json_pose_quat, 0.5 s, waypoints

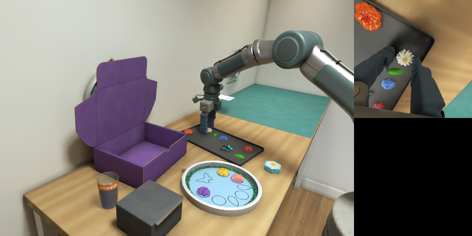R 715 -215 838, 1 -12 -99, 9 -99 12, 43. Base. Camera 162 686 1292, 60 -71 -37, -75 -66 5
{"arm": {"position": [0.715, -0.215, 0.838], "rotation": [0.061, 0.997, 0.045, 0.002], "gripper": 0.043}, "base": [0.000, 0.000, 0.000]}

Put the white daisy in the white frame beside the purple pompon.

{"arm": {"position": [0.715, -0.215, 0.837], "rotation": [0.060, 0.997, 0.045, 0.001], "gripper": 0.031}}
